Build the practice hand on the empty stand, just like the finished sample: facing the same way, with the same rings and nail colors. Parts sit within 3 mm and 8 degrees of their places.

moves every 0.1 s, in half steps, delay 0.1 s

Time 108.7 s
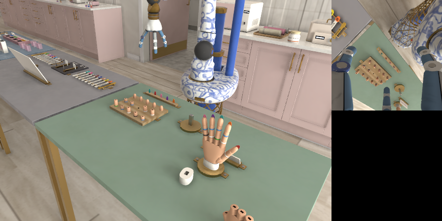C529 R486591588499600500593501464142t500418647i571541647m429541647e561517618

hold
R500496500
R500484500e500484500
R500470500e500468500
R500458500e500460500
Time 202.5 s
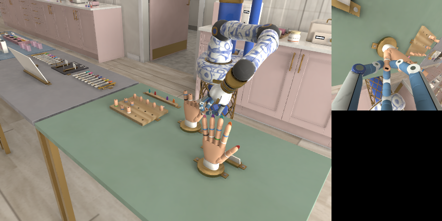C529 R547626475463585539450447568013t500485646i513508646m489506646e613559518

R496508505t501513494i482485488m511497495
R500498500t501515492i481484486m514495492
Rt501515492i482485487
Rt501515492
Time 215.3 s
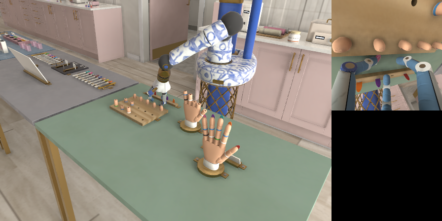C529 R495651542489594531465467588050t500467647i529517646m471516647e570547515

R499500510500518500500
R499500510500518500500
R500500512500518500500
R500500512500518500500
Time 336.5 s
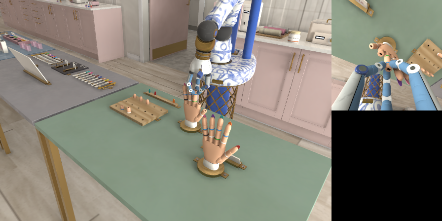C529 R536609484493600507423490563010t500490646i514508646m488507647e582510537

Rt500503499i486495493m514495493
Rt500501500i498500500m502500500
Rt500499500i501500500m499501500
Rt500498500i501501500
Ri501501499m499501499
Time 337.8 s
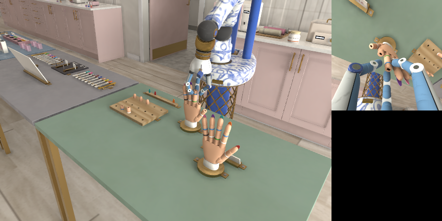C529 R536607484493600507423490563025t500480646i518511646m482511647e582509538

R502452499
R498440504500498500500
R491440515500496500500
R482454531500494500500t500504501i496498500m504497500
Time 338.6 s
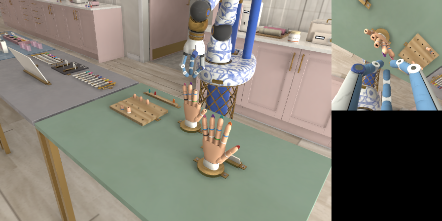C529 R525596501494600505416492554013t500485646i513508646m488507646e578499551

R448540585499488498500t500504499i496498498m504498498e477488519
R448544583499488498500t500507497i492495495m509495495
R448548583499488498500t500499501i500500501m499501501
R447548581499488498500
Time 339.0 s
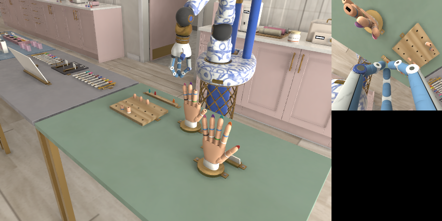C529 R514606519496600503412495546006t500488645i509505644m491505645e571497555

R450548582499488498500i505503503
R452548581499490498500
R450548582499490498500
R450550582499488498500
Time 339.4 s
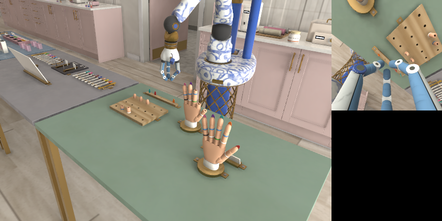C529 R504616535497600502408497540014t500485647i513507646m487507647e560498556

R450550582499488498500
R450550582498488497500
R449548580498488497500
R451550579499488498500
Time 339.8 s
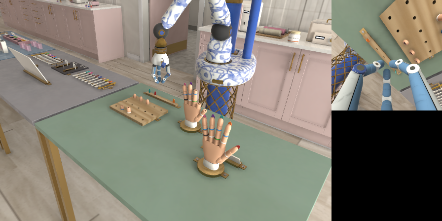C529 R493627552499600500405499531014t500485647i513508646m487508647e545503559

R454552577497488499500
R458550572497490499500
R464544559499492498500
R476536541500494500500
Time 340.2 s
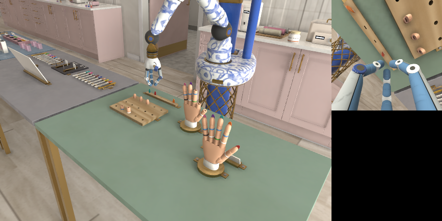C529 R482639568501600499403501523014t500485647i513508646m487508647e529510565

R486524523500496500500
R495514510
R498506504
hold
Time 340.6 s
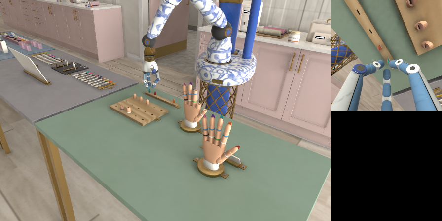C529 R481642570501600499402501522014t500485647i513508646m487508647e525512566

R500500500
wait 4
R498504501
R497508499499498503500
R496516500
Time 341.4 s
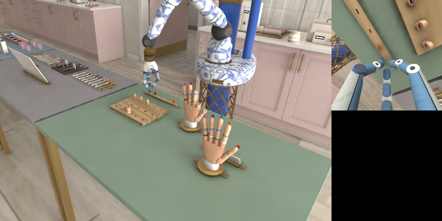C529 R481643570500600499402500521014t500485647i513508646m487508647e525513567

R496524500
R497522499
R500514500
hold
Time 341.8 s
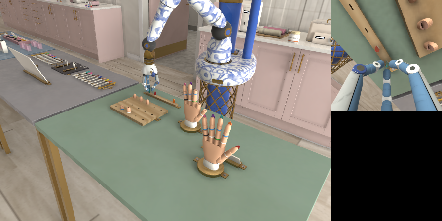C529 R480647570500600499402500521014t500485647i513508646m487508647e522516567

hold
hold
Rt500506500i496498500m505497500
hold
Rt500506499i496498500
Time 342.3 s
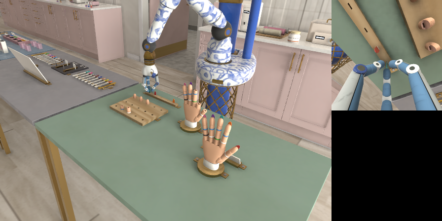C529 R480647571500600499402500521007t500489647i511506647m490506647e522516567

Rt500506499i496497500m505497499
Rt500505500i496497500m505497500
Rt500501499i499499499m502499499
Rt500505497i493496495m507496495
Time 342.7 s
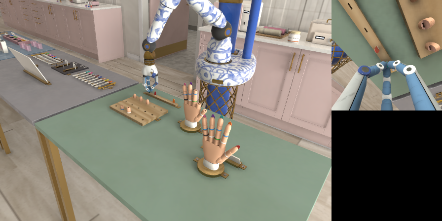C529 R480647571499600499402500521002t500492647i509505647m493504647e522516567

Rt500510493i487492491m513492490
Rt500513492i484491489m516491488
Rt500512493m515491490
hold
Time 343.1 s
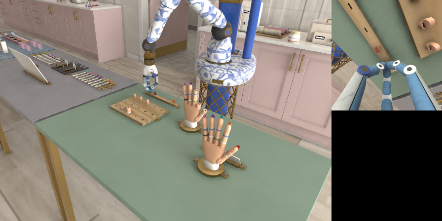C529 R480647571500600499402500521000t500494646i508505646m494504646e522516567

hold
R499492498
R499484498
R500478493
R500474481
